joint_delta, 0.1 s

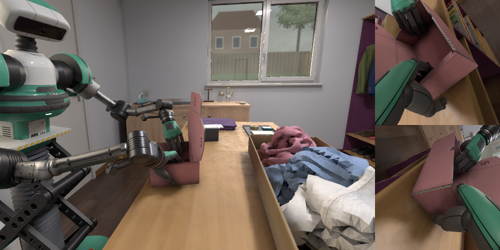R joints 38 19 -20 77 71 -74 -97, 585 -102 816, 44 21 -87, -19 97 14, 5, tips 14 47 124, 20 66 124, 4 68 124, -12 70 122, -27 72 109. L joints 40 37 -36 96 62 -69 -46, 539 142 824, 21 12 -97, -29 96 5, 41, tips 15 -30 124, 21 -86 125, 4 -85 125, -13 -82 122, -28 -75 109. Torso joints 244. Base. Camera 709 -684 1131, -13 97 -21, 99 13 -1

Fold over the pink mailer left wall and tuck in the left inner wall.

R487498499497495518479495t504528485i500493498m500497499r500496499l500498500 L501500499494498499500495t500495498i500506500m500502500r500501500l500493500
